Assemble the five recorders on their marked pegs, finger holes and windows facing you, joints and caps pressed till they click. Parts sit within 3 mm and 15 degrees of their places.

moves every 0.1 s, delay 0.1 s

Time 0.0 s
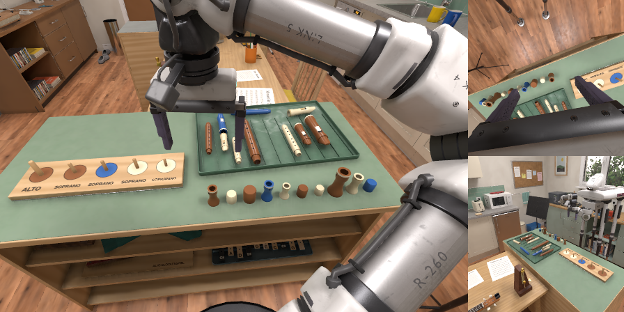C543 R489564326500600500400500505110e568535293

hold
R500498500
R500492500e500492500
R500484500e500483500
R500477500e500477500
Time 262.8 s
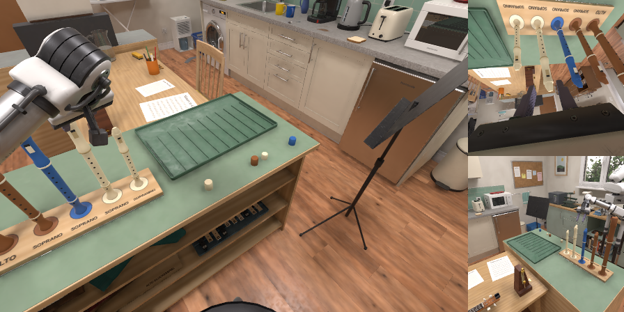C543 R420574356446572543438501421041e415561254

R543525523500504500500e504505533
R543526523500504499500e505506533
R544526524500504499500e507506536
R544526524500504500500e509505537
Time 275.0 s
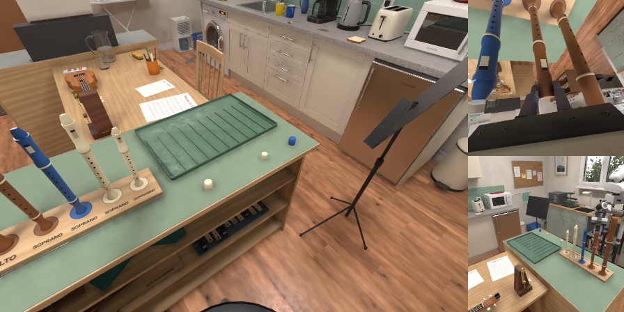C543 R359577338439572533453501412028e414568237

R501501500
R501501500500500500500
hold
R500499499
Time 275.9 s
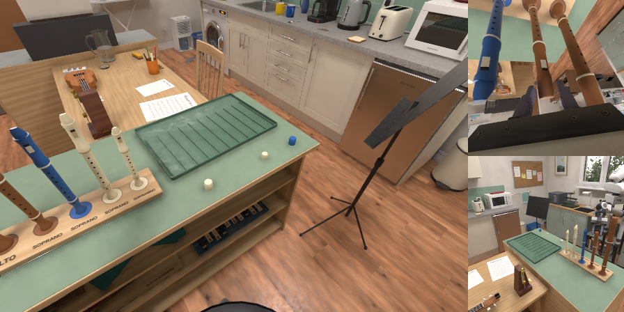C543 R360577337439572533453501412043e414568236

R523481493500501500500e503487491
R532480496500502499500
R542487504499503499500
R549496512499503499500e500493507
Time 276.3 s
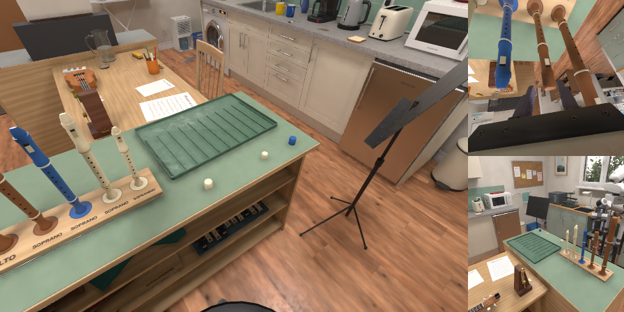C543 R374568336440572535451501413040e415563234

R551505519499504499500e499495513
R550510523499504499500e498498517
R548515525499505499500e498500521
R547517526499505499500e499500525
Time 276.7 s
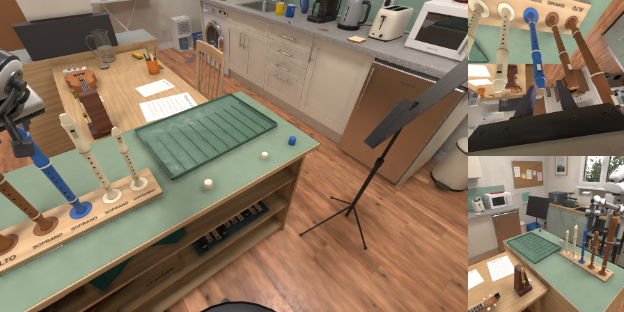C543 R395573346443573537446500416040e415562240

R547517526500506499500e499503525
R547517527500506499500e500502528
R546517527499506499500e501501531
R546517526499506499500e502502532
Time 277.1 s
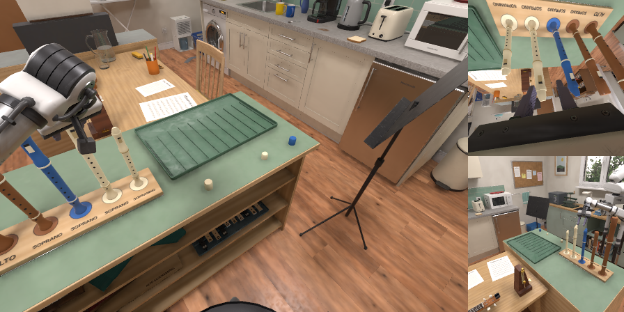C543 R413579356446574541440500420040e414562253

R546518526499507499500e503503532
R546517526500507499500e505504534
R547517527500507499500e507503536
R547517527500508499500e509503536
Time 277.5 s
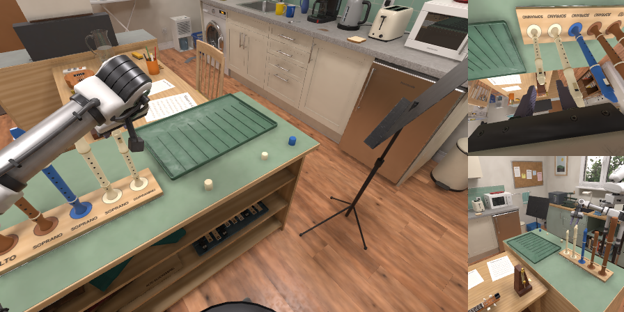C543 R432586367451575545432500426040e416564267

R547517526500508499500e510504535
R546517526500508499500e513504537
R546517527500508500500e514505537
R547517527500508500500e516506537
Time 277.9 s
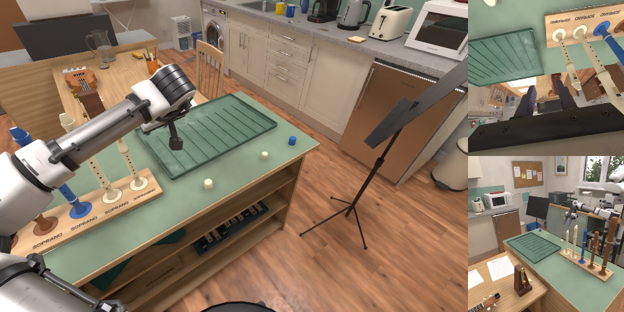C543 R452594379457575550424501435040e421565283

R547517526500508499500e519506537
R546517526500507499500e520505535
R547517526500507500500e522506535
R547517526501508500500e524507534
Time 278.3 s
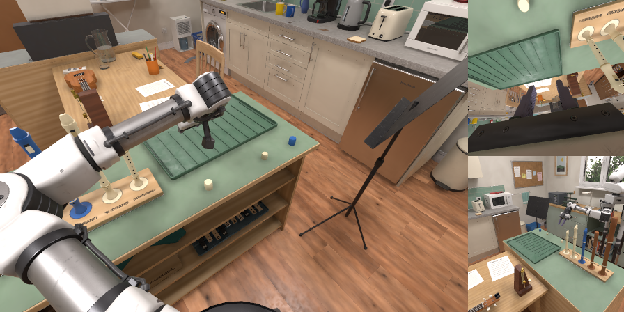C543 R472601390463576554418501443040e430567299

R547517526501508500500e526508533
R546517526501508500500e527508531
R547516526501508500500e529508530
R547516526501508500500e531509529
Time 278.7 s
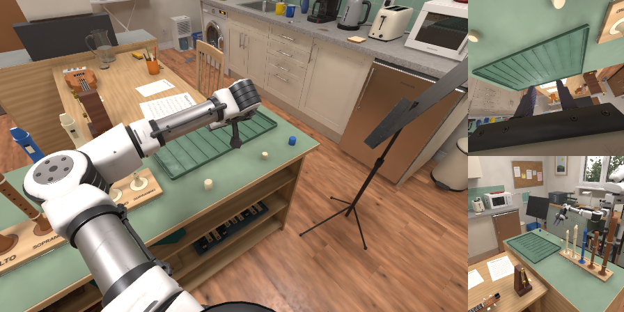C543 R492608402469575559412501453040e442571312

R547517526501507500500e532509527
R546517526501507500500e533509525
R546516526501507500500e536508524
R546516526501507500500e537508522
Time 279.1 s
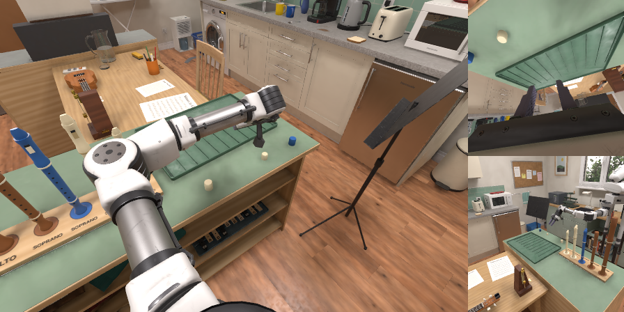C543 R514617415476574562407501463040e456575324

R547517526501506500500e539510521
R547516526501506500500e540509518
R547517526501506500500e544510517
R546517526501506500500e544511514
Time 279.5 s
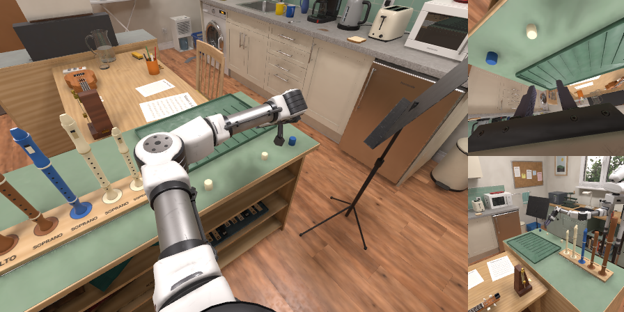C543 R532623425481574565404501471040e474579332

R546518526501505500500e546509511
R545520525502505500500
R543522524502505500500
R539526522501504501500
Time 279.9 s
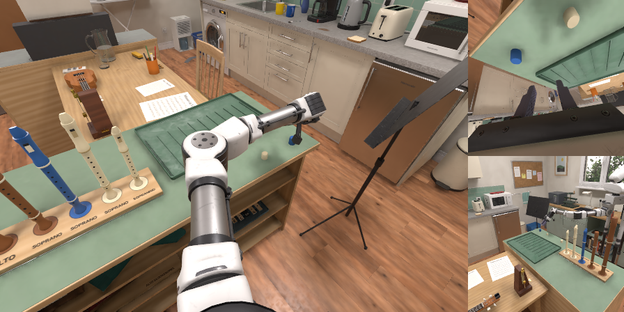C543 R551631436486573567402501478040e495583337

R529528517501503500500
R519527511501502500500
R507521506
R502513502e505503498
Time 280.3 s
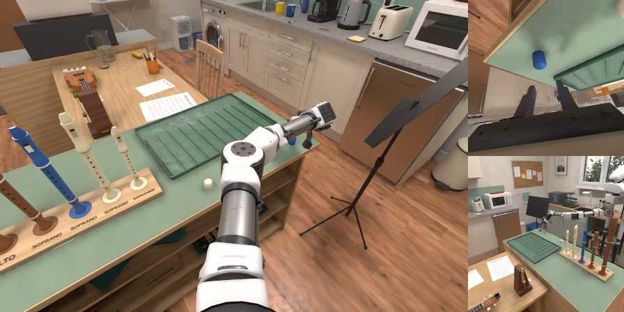C543 R562642442487572568402500482040e509589336

R499507500
R500502500
hold
R500500500
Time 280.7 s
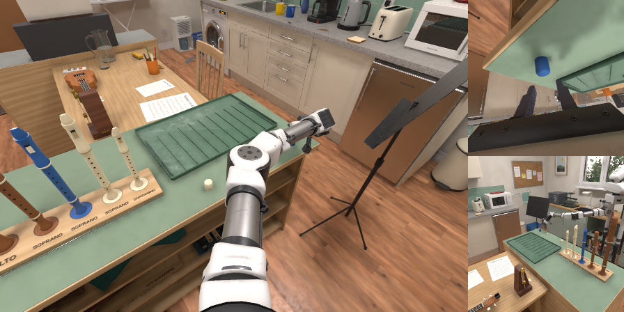C543 R562646442488572568402500482040e509590336

hold
hold
R500500500
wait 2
R500505500
R500511501
R500516501
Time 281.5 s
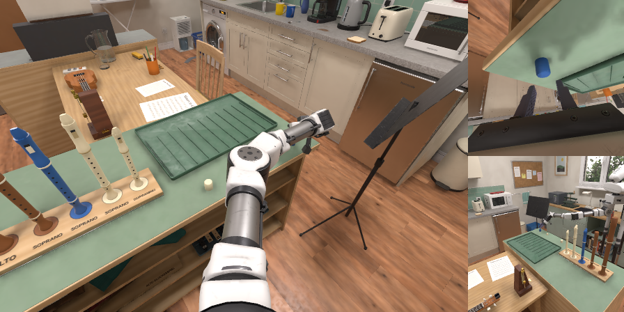C543 R562648442488572568402501482040e510591336

R499518500
R499518500
R500516500
R500512500
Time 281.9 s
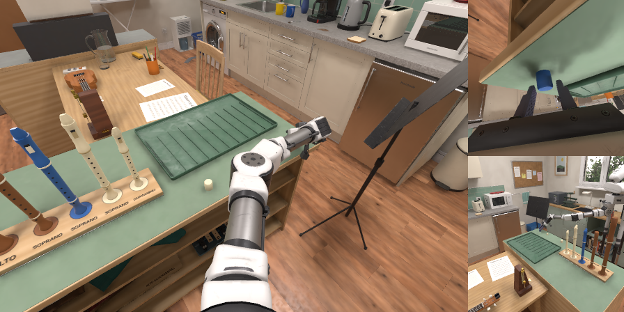C543 R562655443487572568402500482040e512595335

R500509499
R500504500
hold
hold
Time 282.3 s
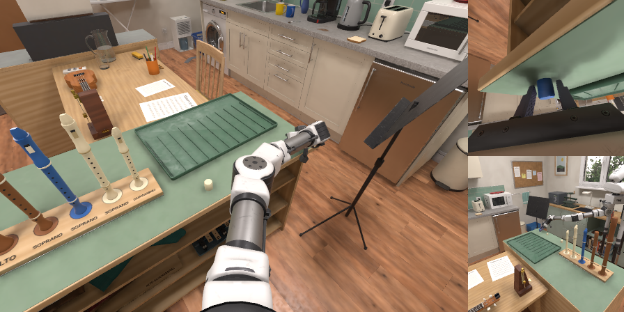C543 R562657442488572568402500482040e512597335

R500500500500500500460
hold
hold
hold
hold
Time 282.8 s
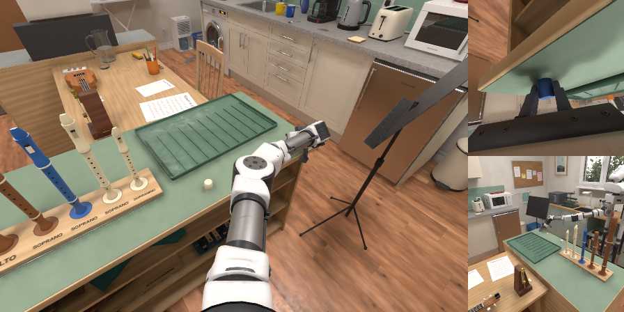C543 R562657442488572568402500482028e512597335

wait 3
R500490500
R499480500
R496468498e486481505
R491462494
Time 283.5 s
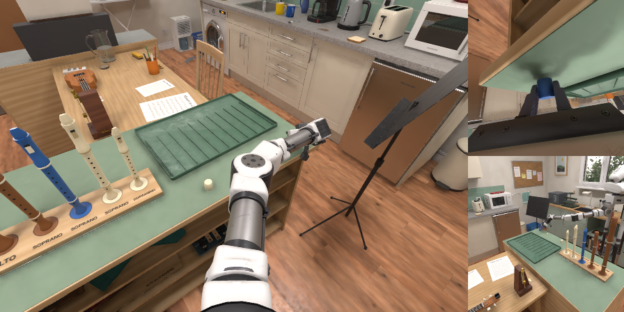C543 R562652442488572568402500482028e509592336

R480459489500499500500
R470461484499498500500
R462466481499497500500e450481497
R458471478499497500500e449481494
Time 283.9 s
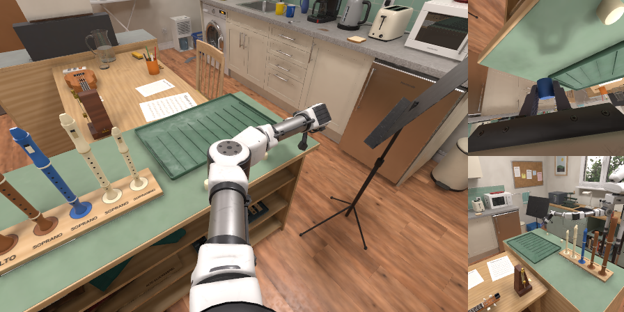C543 R550633436486572568402501480028e491584336

R455475476499497500500
R454477476499497500500
R454479476500497500500e453488485
R454480476500497500500e455488482
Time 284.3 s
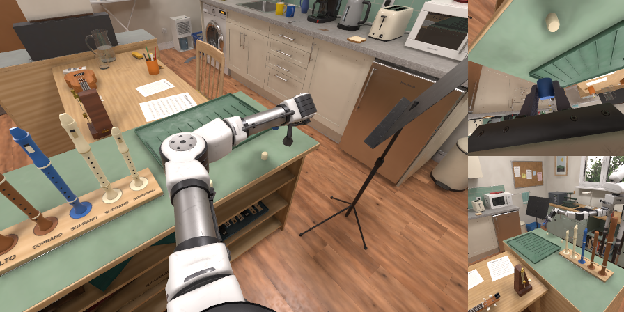C543 R534624427484572567403501476028e470578331

R453480475499496500500e456489479
R453480475499496499500e458490477
R454480475499496500500e459489474
R454479476500496500500e462490473
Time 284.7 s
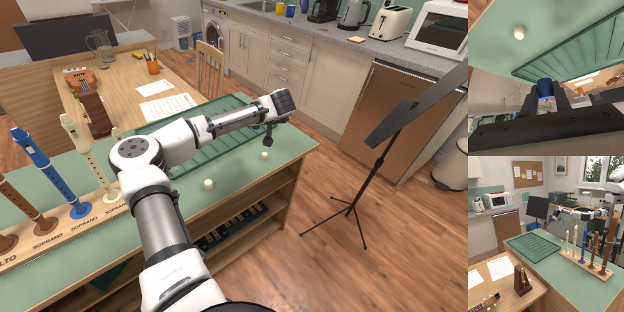C543 R514615416481572566404501472028e452574321

R453480475499496500500e464489471
R453479476499496500500e467489470
R453480475499496500500e469489468
R454479476500496500500
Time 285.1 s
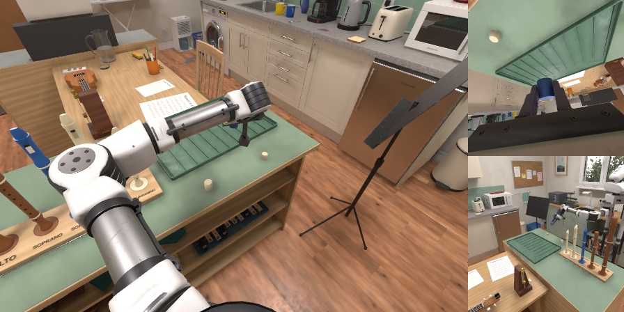C543 R495606405477573565406501466028e437569308

R454479475500496500500
R454480475500495500500e474493464
R454480476500495500500e477490463
R454480476500496500500
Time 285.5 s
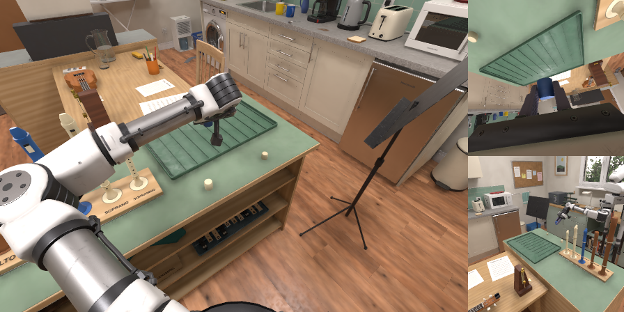C543 R475597394473573564408501460028e426566292

R454480475499496500500
R454479475500496500500e484493461
R454479475500496501500
R454479475500496501500
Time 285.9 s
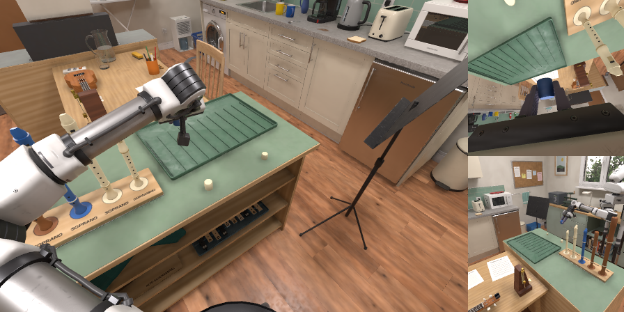C543 R453587382469572562411501455028e418564275

R454480476500496500500
R454480476500496500500e492497463
R454479475500496500500e494496463
R454478475500496500500e496496466
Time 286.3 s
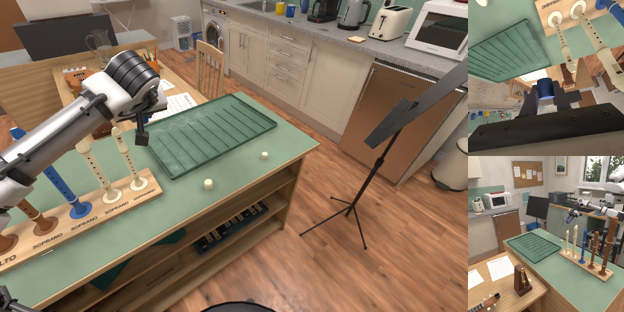C543 R434578371466572560414501450028e415563258

R454480475500497500500e497500468
R454480475500497500500e498500468
R455480475500497500500e500498472
R454479476500496501500e501497476
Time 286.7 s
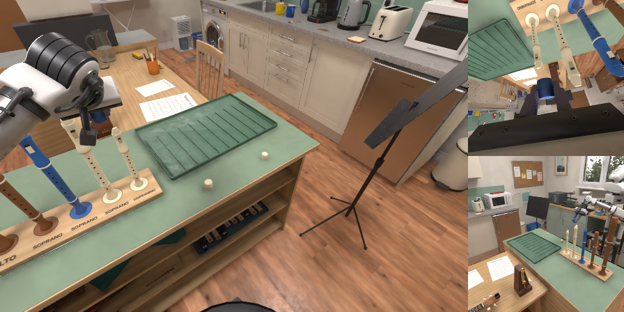C543 R417571361464572559416501446028e414563245

R453481477e501500478
R452483478501497500500e501501481
R450488481501497500500e501502484
R450494487e500505491
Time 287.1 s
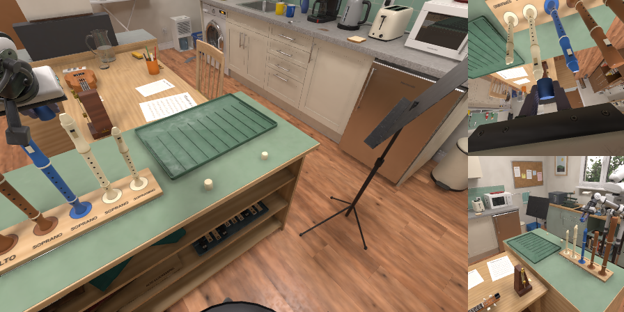C543 R396563351461572558418501443028e415563237

R460505498500498501500e499507500
R472514507e498509507
R485515509e498508507
R493511507500500500500e499504504
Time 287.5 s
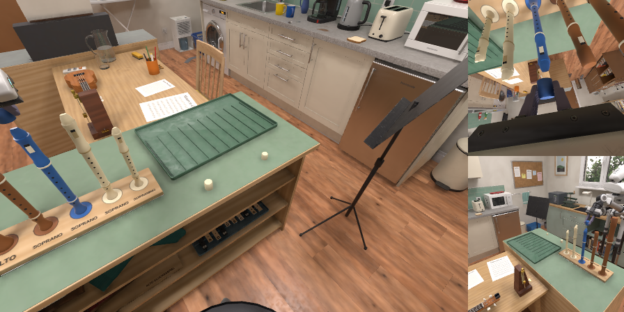C543 R380566351459571557419501441028e414567238

R498505504
R499502502
hold
hold
